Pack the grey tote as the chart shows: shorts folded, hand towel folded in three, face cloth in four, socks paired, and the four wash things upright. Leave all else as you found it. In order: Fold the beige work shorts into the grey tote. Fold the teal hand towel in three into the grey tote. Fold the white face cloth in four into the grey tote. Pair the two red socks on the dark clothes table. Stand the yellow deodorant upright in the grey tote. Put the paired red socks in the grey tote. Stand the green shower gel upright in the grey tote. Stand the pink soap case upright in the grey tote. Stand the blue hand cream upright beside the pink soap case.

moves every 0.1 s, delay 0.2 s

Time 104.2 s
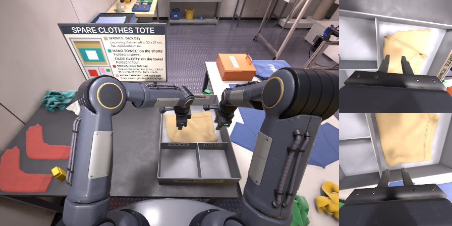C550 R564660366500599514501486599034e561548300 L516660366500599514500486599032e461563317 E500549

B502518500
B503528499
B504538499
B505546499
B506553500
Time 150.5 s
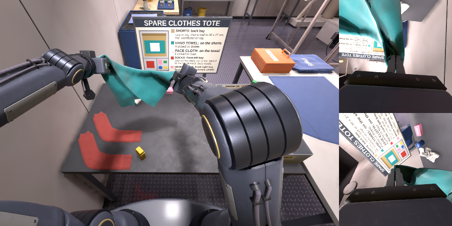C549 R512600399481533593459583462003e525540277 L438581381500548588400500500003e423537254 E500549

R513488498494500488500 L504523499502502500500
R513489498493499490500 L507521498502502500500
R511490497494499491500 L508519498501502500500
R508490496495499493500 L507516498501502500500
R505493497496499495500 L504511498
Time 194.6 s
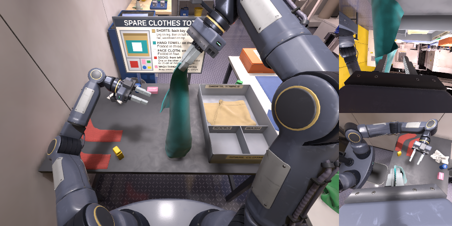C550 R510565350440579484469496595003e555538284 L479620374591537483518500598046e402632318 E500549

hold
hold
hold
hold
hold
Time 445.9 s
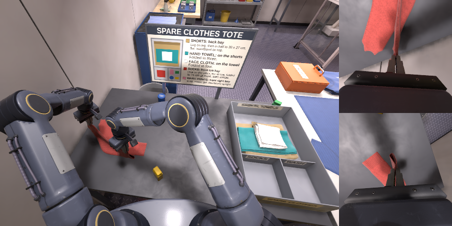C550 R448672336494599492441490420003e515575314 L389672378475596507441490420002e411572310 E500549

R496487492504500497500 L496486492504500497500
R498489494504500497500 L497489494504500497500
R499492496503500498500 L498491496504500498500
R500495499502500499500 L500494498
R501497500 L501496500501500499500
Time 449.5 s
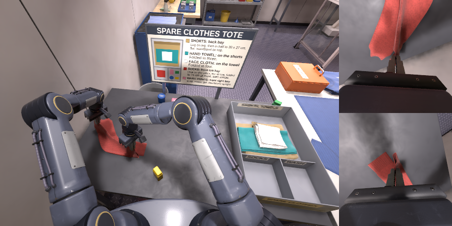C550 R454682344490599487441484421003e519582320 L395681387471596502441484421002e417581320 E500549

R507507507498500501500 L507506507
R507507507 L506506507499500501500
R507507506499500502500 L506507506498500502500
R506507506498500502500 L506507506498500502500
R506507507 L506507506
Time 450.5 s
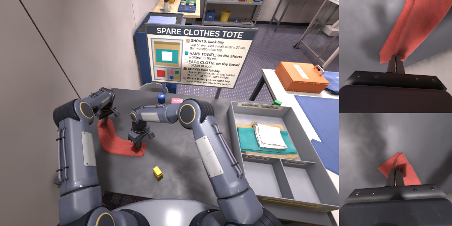C550 R460690353486597481442476422003e524592326 L401690395467594496443476422002e425596328 E500549

R504504503499500501500 L504503503499500501500
hold
R501499499
L501498499
R501499499500500500514 L501498499500500500515
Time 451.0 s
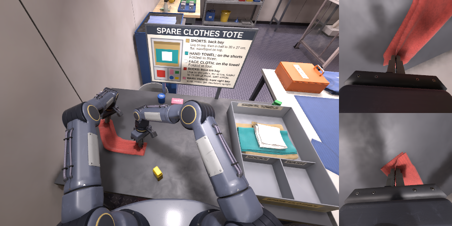C550 R462693355485597479443474422003e525595328 L402692397466594494443474422002e427601330 E500549

R501499499500500500506 L501499499500500500506
R501499499 L501499499
hold
hold
hold
R501499499500500500497
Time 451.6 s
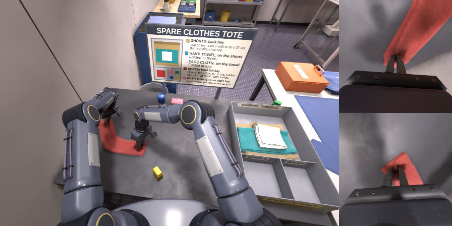C550 R462693355485597479442474422017e525595328 L403692397466594494443475422006e427601330 E500549

hold
R501499499500500500511 L501498499500500500508
hold
R501498500
hold
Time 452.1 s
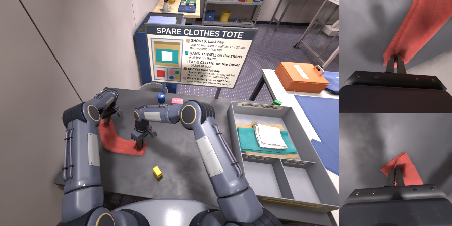C550 R462693355485597479442474422004e525595328 L403692397466594494443474422006e428601331 E500549

hold
hold
R501499499500500500507 L501498499500500500507
hold
R502498500501500500506 L502497500500500500506
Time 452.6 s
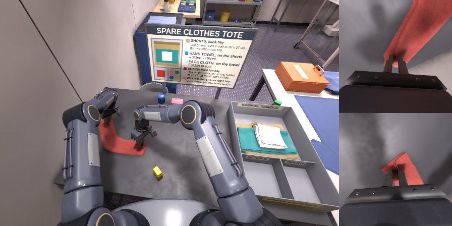C550 R462692355485597479442474422021e525595328 L403692397466594494443474422021e428601331 E500549

R503494502502500499500 L503494502502500499500
R504489504504500498505 L505489503504500498505
R506483505505500497500 L506482505505500497500
R507480506504500497500e503488497 L507479507505500497500
R506485505503500498500 L505484505
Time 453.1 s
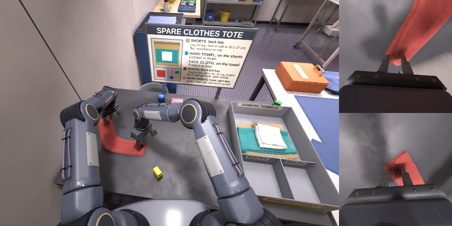C550 R463689356487598483442479421033e525592327 L404689399468595497442478421032e427599330 E500549

R503494502 L503494501501500499500
hold
hold
hold
hold
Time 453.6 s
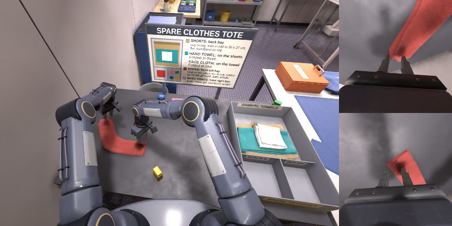C550 R464685358490599486441483421033e526588326 L405685401471596501442483420032e426595329 E500549

R515492498502505499503 L503494496502494499503
R530484498504510498505 L505489493503487497505
R537479498505513498500 L506486492504484497500e494491495
R536480497505513498507 L506488492504484497507e495491495
R535481497505512498500 L505489492504484496500
R535481497504512498500 L506488492504484496500
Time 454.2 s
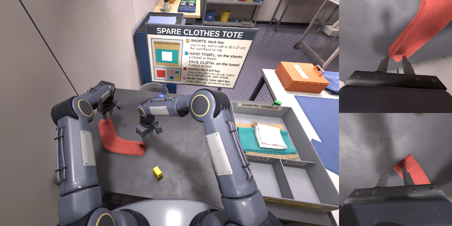C550 R474680358490599492432488428038e533578324 L407681399474596500454488412037e425591327 E500549

R535481498504512498500 L506487492504484497500
R534481497504512498504 L506487493503485497504
R535481497505512498500 L506488492503485497500
R533481497505511498500 L505489492503485497500
R521488498503507498500 L503492495503491498500
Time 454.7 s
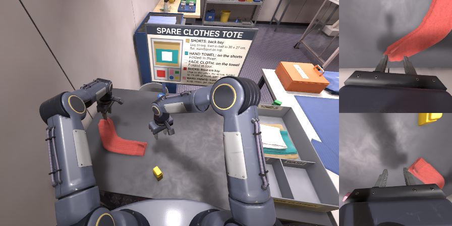C550 R493670357493600503417496445044e543562315 L409675396480598500482497402043e424584324 E500549

hold
hold
hold
L494509500500494498503
L486519502501489496506
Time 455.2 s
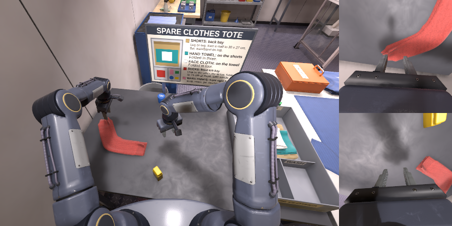C550 R502665357496600508411500454044e547556310 L410672394483598501496500400043e423580322 E500549

L482523503501487495500
L484521502501487495508
L486520502501487496500
L487518502501487496503
L489516501501487496500
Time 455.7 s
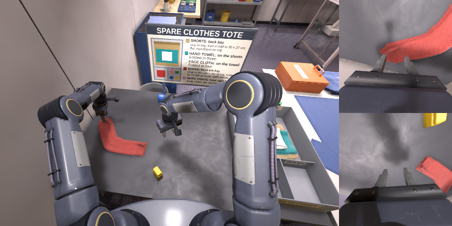C550 R501665357496600508411500454044e547556310 L404681395490599499514501401051e419590324 E500549

L492514500502487496503
L495512500502487496500
L497511500501488496500
L499510499500492497500
L501509499
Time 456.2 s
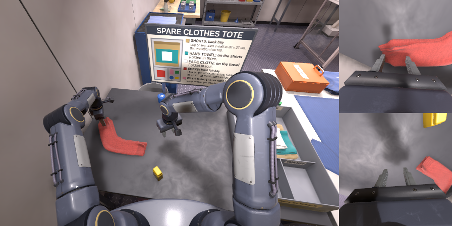C550 R501665357496600508411500454044e547556310 L398690396498600500538501407057e416600326 E500549

L501507499
L501506499
L500505499
L501504499
L501502499
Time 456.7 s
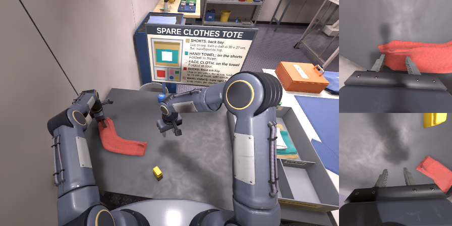C550 R501665357496600508411500454044e547556310 L398696396500600500544500410057e415606326 E500549

hold
hold
L501502499501500500497
hold
hold
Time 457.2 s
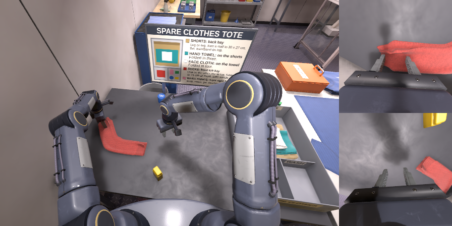C550 R501665357496600508411500454044e547556310 L397696397500600500544499410057e415607327 E500549

hold
L501502498500500500494
hold
hold
hold
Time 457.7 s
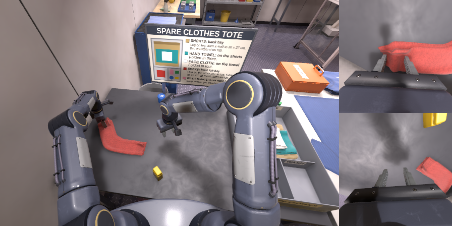C550 R501665357496600508411500454044e547556310 L397696397501600500544500410049e415606327 E500549

L501502498500500501495
L501502497
L501502497500500500495
L502502496
L502502496500500500494
L502502495
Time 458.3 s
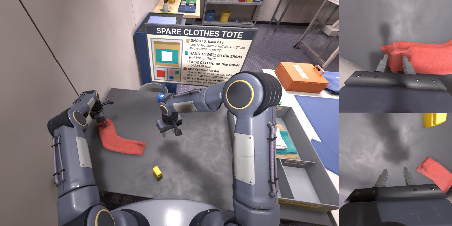C550 R501665357496600508411500454044e547556310 L398696396500600500544500410039e415606327 E500549

L502502495500501500495
L503502495
L503502495500500500495
L503502494
L503502494500500501495
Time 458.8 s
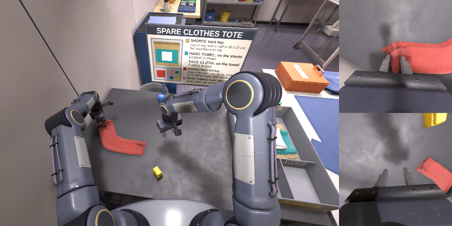C550 R501665357496600508411500454044e547556310 L398696395501600500544500410029e414604326 E500549

L502502494
L502502495500500500495
L503502495
L503502495500500500495
L503502495
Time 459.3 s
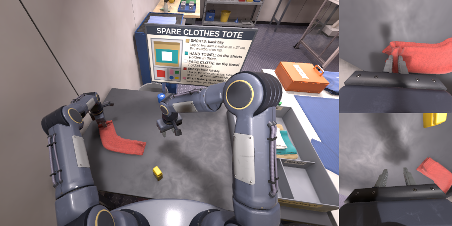C550 R501665357496600508411500454044e547556310 L399696393500600500544500410014e414601325 E500549

L502502496500500500497
L502502496
hold
hold
L501502497499500500497
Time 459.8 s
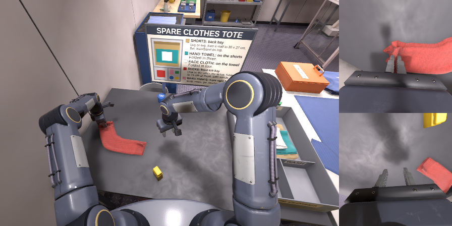C550 R501665357496600508411500454044e547556310 L400696392500600501544501410007e414599324 E500549

L502502497499500500504
L502502497
hold
hold
L501502497500500500490
hold
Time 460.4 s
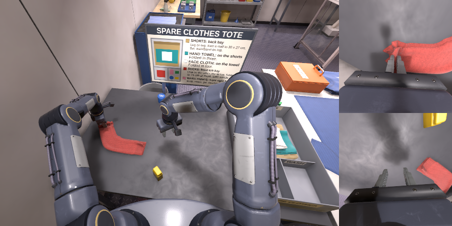C550 R501665357496600508411500454044e547556310 L400696392500600500544500410006e414599325 E500549

hold
hold
hold
hold
L502497496501500501500
L503492494503500502500e496486495
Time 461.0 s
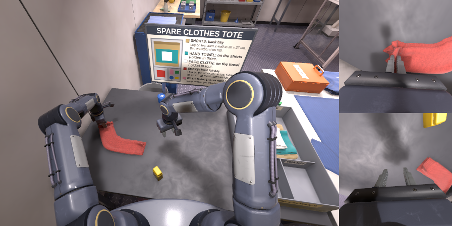C550 R501665357496600508411500454044e547556310 L400696392500600501544501410006e414598324 E500549

L503488494504500502500
L503487495504500502500
L503487496504500502500
L503488496504500502500
L502492496
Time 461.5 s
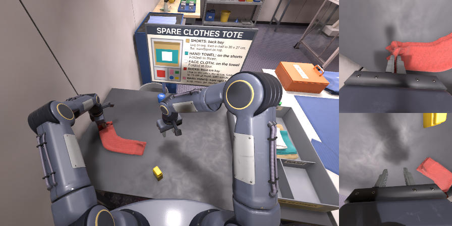C550 R502665357496600508411500454044e547556310 L401692390497600506544506410006e412591321 E500549

hold
L501499499
hold
hold
hold
hold
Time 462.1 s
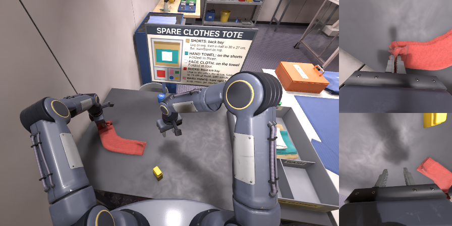C550 R501665357496600508411500454044e547556310 L401689389496600509544510411006e413586319 E500549

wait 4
L501498499501500501500
L502495497503500502500
L503491494505500502500
L504490493506500502500
L504492492506500503500
L504494492505500503500
L505495491506500503500
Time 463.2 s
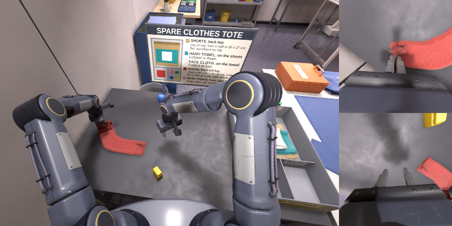C550 R501665357496600508411500454044e547556310 L402687387493599515543517411006e413580317 E500549

L504497491506499503500
L506498490507500503500
L506500490507500504500
L506500489507500504500
L506500489507500504500
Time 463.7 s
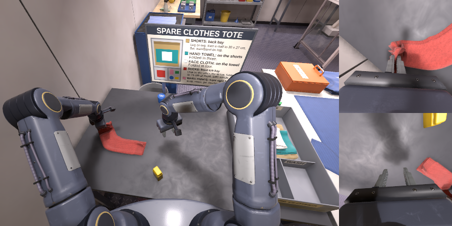C550 R501665357496600508411500454044e547556310 L404685383488596526542529414006e417572314 E500549

L505500490507500504500
L505501490507500503500
L506503490506500503500
L506506490506500503500
L505506491506499503500
